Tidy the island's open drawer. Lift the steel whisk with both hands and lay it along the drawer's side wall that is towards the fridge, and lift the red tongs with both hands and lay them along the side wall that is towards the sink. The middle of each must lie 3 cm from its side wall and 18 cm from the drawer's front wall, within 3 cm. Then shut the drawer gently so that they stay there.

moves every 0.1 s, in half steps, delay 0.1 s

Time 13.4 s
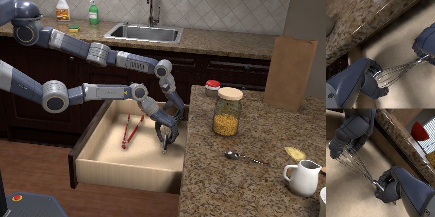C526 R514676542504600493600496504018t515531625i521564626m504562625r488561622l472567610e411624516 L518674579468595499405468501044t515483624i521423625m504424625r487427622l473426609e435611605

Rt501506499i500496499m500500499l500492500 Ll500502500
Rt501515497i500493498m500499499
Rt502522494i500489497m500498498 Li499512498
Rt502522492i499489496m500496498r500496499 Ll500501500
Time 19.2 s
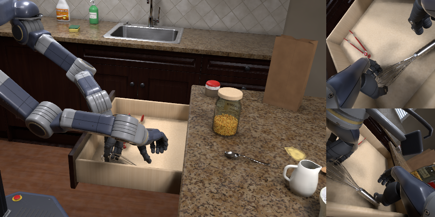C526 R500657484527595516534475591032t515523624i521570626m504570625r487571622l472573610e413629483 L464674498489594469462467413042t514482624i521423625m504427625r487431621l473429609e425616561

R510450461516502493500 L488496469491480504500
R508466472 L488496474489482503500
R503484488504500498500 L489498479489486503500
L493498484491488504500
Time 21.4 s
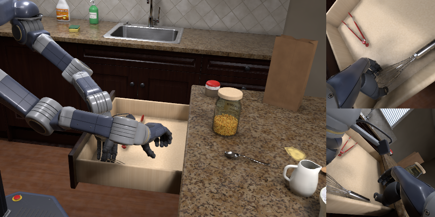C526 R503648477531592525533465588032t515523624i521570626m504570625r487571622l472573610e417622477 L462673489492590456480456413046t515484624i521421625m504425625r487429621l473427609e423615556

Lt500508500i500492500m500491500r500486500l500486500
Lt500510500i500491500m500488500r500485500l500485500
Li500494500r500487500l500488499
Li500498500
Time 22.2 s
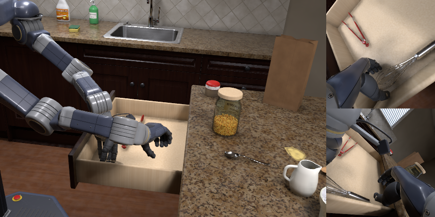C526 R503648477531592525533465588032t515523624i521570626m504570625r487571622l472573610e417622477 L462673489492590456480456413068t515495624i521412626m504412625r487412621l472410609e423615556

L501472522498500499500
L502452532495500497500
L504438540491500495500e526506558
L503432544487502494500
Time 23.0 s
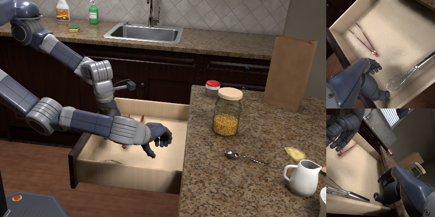C526 R503648478531592525533465588032t515523624i521570626m504570625r487571622l472573610e417622477 L464650504498583444475445420068t515495624i521412626m504412625r487412621l472410609e430619577

L500484512498500499500
hold
hold
hold
L497498501
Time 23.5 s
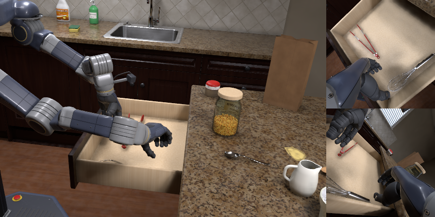C526 R503648477531592525533465588032t515523624i521570626m504570625r487571622l472573610e417622477 L464648505498582443475445421068t515495624i521412626m504412625r487412621l472410609e430619578

hold
L498498499
L498498499
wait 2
R489500522499510502500t500496500i500505500m500505500r500504500l500504500 L502500520500508496500t500505500i500495500m500495500r500494500l500495498
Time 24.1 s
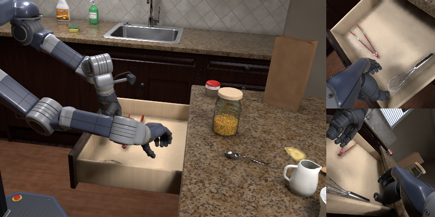C526 R503648477531592525533465588032t515523624i521570626m504570625r487571622l472573610e417622477 L464648504498582443475445421068t515495624i521412626m504412625r487412621l472410609e430619578

R480500544498520503500t500488500i500512500m500512500r500512500l500512500 L507500539502520492500t500509500i500490500m500490500r500490500l500492496e506504541
R473502563495528504500e464562574 L509502555505528489500e506506555
R471502571495532504500t500492500e453562577 L511502563506532487500e502510562
R467506574497534505500e445560572 L511504567507532488500e498512564
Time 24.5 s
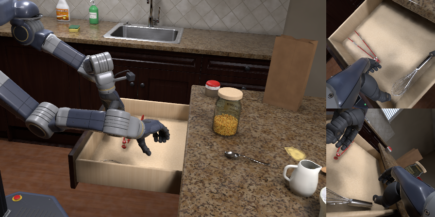C526 R499649487532593518548468582053t515513625i521581626m504581625r487581622l472584610e409635491 L466649513495584446459449425086t515504624i521402626m504403625r487402621l473405607e431621589

R466504575498536503500e439552561 L512502566507534488500e494510567
R466504575498536503500e436544555 L512504566507534485500e491508569
R466504575497536505500 L513504567507534485500
R467504574497536505500 L513502567506534487500
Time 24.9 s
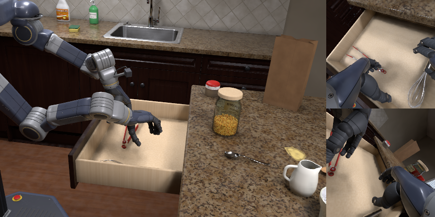C526 R493650501532594508567471568055t515511624i521582626m504582625r487583622l472585610e398644501 L468650526491587451439457434087t515504624i521402626m504402625r487402621l473405607e430623600

R469504575495536504500 L512502566507534488500
R469504575497536505500 L512504566508534486500
R469504575497536505500 L512504566507534485500e473504568
R467504574497536505500 L512502566507534485500e470500568
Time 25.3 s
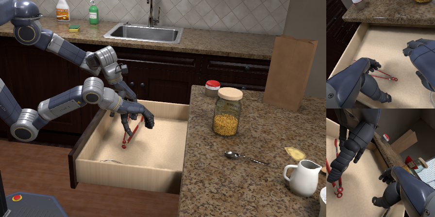C526 R485651519529596496586476545056t515511624i521582626m504582625r487583622l472585610e384650511 L472651543488591460418468453087t515504624i521402626m504402625r487402621l473405607e423625619

R467504574497536505500 L512502566507534485500e466502564
R469504570498534503500 L511504563507536485500e462504559
R471504567496532502500 L511504563508536486500e460504555
R473504561495530504500 L511502563508534486500e457502551
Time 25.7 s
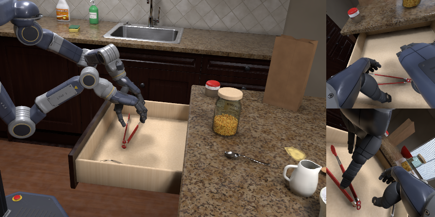C526 R479652534524596487595479522056t515511624i521582626m504582625r487583622l472585610e379650518 L475652557488594468405480476087t515504624i521402626m504402625r487402621l473405607e415626632

R478502552498528503500 L510502565506534487500e454502549
R481500542499522502500 L511502563506534487500e454500545
R483502532499516502500 L510502560507532485500e458498538
R490500517499510502500 L510502553506528487500
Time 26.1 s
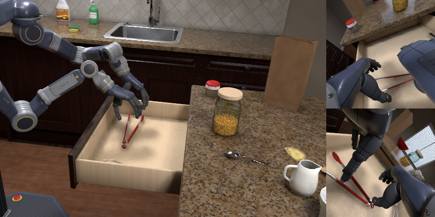C526 R474653545519596481598481504056t515511624i521582626m504582625r487583622l472585610e378647523 L478653572490596475400490501087t515504624i521402626m504402625r487402621l473405607e405626642

L507502546506524490500
L505502538505520491500
L503500530504516493500
L502500515502510497500
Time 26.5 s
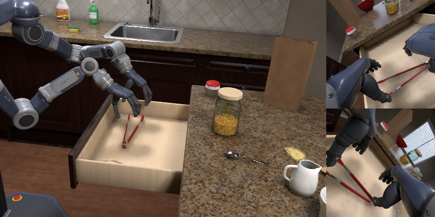C526 R473653547518596480598482501056t515511624i521582626m504582625r487583622l472585610e378647524 L480654582494598480402497518087t515504624i521402626m504402625r487402621l473405607e399626647

hold
L498498499
hold
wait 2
R498500496 L498498496
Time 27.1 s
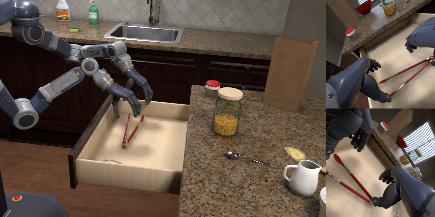C526 R473653547518596480598482501056t515511624i521582626m504582625r487583622l472585610e378647524 L480654584494598481402498520087t515504624i521402626m504402625r487402621l473405607e399626647

R499500495
L498500496
hold
hold
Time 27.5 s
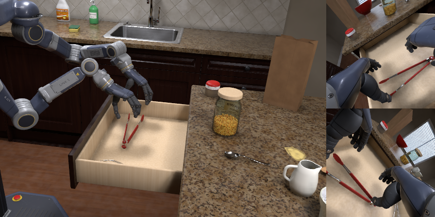C526 R473653546518596480598482501056t515511624i521582626m504582625r487583622l472585610e378647524 L480654583494598481402498520087t515504624i521402626m504402625r487402621l473405607e399626647

hold
R497524498 L495522497
R498550496 L492548498e483522494
R499564495 L493564496e479526492
R500564496 L494564494
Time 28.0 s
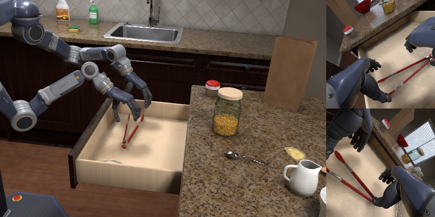C526 R473660546518596480598482501056t515511624i521582626m504582625r487583622l472585610e376650521 L479661583494598481402498520087t515504624i521402626m504402625r487402621l473405607e396630646

R500560496 L494558494
R500552496 L496550495
R499538497 L497538498
R498528496 L497528498
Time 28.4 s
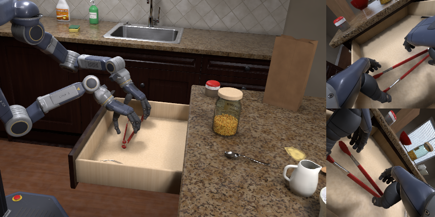C526 R474673545517596480598482501056t515511624i521582626m504582625r487583622l472585610e373652517 L478674582494598481402498520087t515504624i521402626m504402625r487402621l473405607e392635643

R499514497 L498514499
hold
R498498499
hold
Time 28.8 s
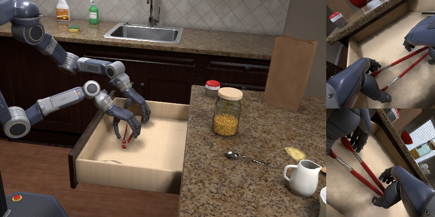C526 R474676545518596480598482501056t515511624i521582626m504582625r487583622l472585610e373652517 L478676582494598481402498520087t515504624i521402626m504402625r487402621l473405607e392636642

Rt500505500i500496500m500496500r500496500l500497500 Lt500496500i500504500m500505500r500505500l499505502
R498500499t500506500i500495500m500495500r500495500 Lt500495500r500506500l499506502
R498502499m500495500r500495500l500497500 Lt500495500i500504500m500505500l500506502
R498502499t500504500i500495500m500495500r500495500l500497500 Lt500495500i500504500m500505500r500506500l499500500
Rt500504500i500494500m500495500r500495500l500497500 Lt500495500i500504500m500505500r500506500l500497499
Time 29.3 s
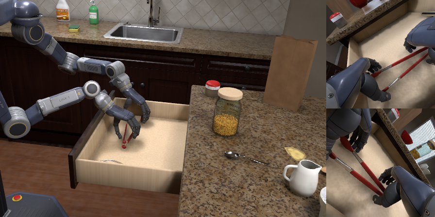C526 R474677545518596480598482501045t515517625i521577626m504577625r487577622l472581610e373652517 L479676582494598481402498520076t515499624i521407626m504408625r487408621l473414610e392636642

Rt500504500i500494500m500495500r500494500l500497500 Lt500495500i500504500m500505500r500506500
Rt500504500i500494500m500495500r500494500l500497500 Lt500495500i500504500m500505500r500505500
Rt500504500i500494500m500495500r500494500l500497500 Lt500496500i500504500m500505500r500505500
Rt500504500i500494500m500495500r500494500l500497500 Lt500496500i500504500m500505500r500505500
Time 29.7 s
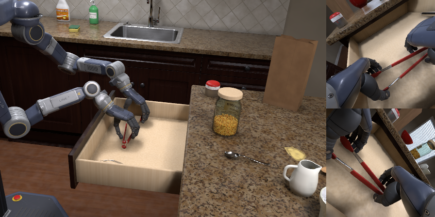C526 R474677545518596480598482501033t515522625i521570626m504570625r487570622l472577610e373652517 L478676582494598481402498520065t515493624i521412626m504414625r487415621l473412609e392636642

Rt500504500i500499500m500495500r500494500l500496500 Lt500501500i500504500m500505500r500505500
Rt500505500m500495500r500494500 Lt500501500i500504500m500505500r501500500
Rt499500500m500495500r500494500l500496500 Li500504500m500505500r500499500
Rt500499500m500495500r500494500l500496500 Li500505500m501500500
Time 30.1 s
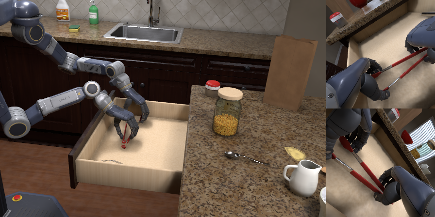C526 R474677545518596480598482501028t515524625i521569626m504566626r487563622l472573610e373652517 L478676582494598481402498520062t515494624i521416626m504418625r488418621l473412609e392636642

Rt500508498i500494499m500498499r500498500l500490500 Li500505500m500499500
Rt501517496i500490498m500498499r500498499 Li500505500
Rt502524493i500488497m501497498r500500499 Lt500496500i500501500m500501500r500501500
Rt502522494m501496498r500498499 Lt501487500i500504500m500504500
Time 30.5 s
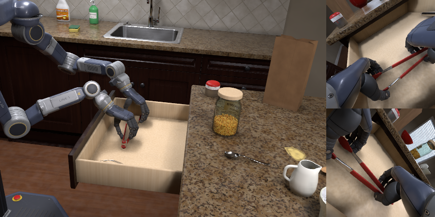C526 R474677545518596480598482501021t516529624i521565625m504564625r487561622l472564610e373652517 L478676582494598481402498520059t515494624i521422626m504418625r487417621l473411609e392636642

Ri499489497m500494498r500496499l501497500 Lt501480499i500508499m500507499r500502500
Rt500512497i499488497m500493498r500498499 Lt501479498i500511499m500508499r500503500l499499500
Rr501498499 Lt501482497i500512498m500509499
Rt501513496i500490497r501498500l500498499 Lt501486497i500511498m500510499r500503500
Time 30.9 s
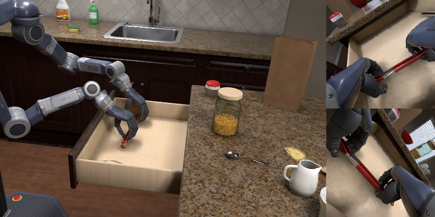C526 R474677545518596480598482501012t516533623i520561625m504560624r487558621l473561610e373652517 L478676582494598481402498520027t516472623i521431625m504427624r487419621l473411609e392636642

Rt501515495i500491497m500495499r500499500l500498500 Lt500490497i500510498m500509499r500503500
Rl500498500 Lt500493498i500508499m500508499
Rr500499500 Lt500495499i500507499m500506500r500503500
Lt500496499i500505499m500505500
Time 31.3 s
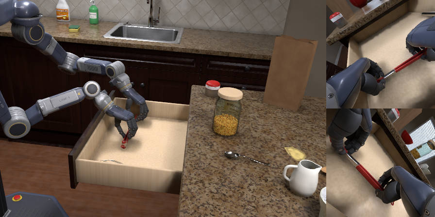C526 R474677545518596480598482501009t515534623i521559624m504558624r488558621l473559610e373652517 L479676582494598481402498520008t516462620i521440623m504437623r487422621l472411609e392636642

Rt502512496i500493498l500499500 Lt500495499i499506499m500504500r500502500
Rt501509498i500494499m500497499r500498499 Lt500495499i499506499m500504500r500502500
Rl500499500 Lt500494499i499507499r500502500
Rt501510497l500499500 Lt500493498i500508498m500503500r500502500
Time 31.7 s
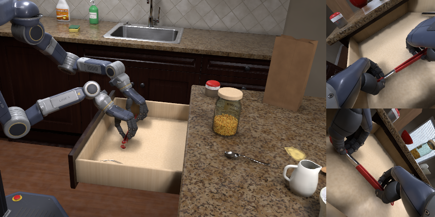C526 R474677545518596480598482501010t515534624i521559625m504558625r488557621l473557609e373652517 L479676582494598481402498520004t516461621i520442624m504442624r487425621l472411609e392636642

Rt501512497i499494498m500496499r500499500l500498500 Lr500502500
Lt501492497i500509497m500503499r500502500
Lr500502500
Lt501491497r500502500
R499496497500498500500 L498498499r500502500
R499482497 L498482499500498500500t500491497r500502500
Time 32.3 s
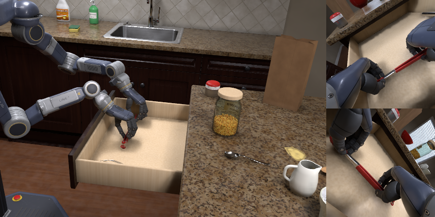C526 R474676545518596480598482502010t515534624i521559625m503558625r488557621l473556609e373652517 L479676582494598481402498520003t516461621i521442624m504443624r487428621l472411609e392636642

R501462498500496500500 L496462500500496500500i500509497r500502500e508486510
R511442502498488499500 L492442505500488500500r500502500e511480513
R520432505498480499500t502513496i500493498r500498499 L492432509500480500500r500502500
R526440507498474499500t502515495i500492498m501495498e528480519 L490440508500472500500t500490497m500503500r500502500
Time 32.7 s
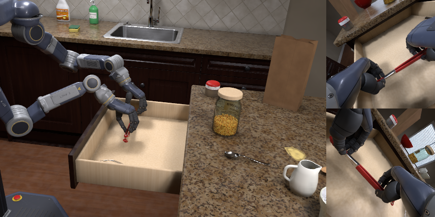C526 R477666546519596481598482511010t515534624i521559625m503558625r488557621l473556609e377650519 L478665583496598480401498511003t516461622i521442625m504443624r488431621l472411609e393633645

R530452509497470498500t502517494i500491497 L490452508502468501500
R531464510497470498500t502518494 L490464505500468500500t500490496i499510497r500502500
R533472511497470498500t502519494i499490497m500494498l500499500 L491472504500468500500
R533480511497468498500 L489480503502468501500t500489496i499511497m501504499r500502500
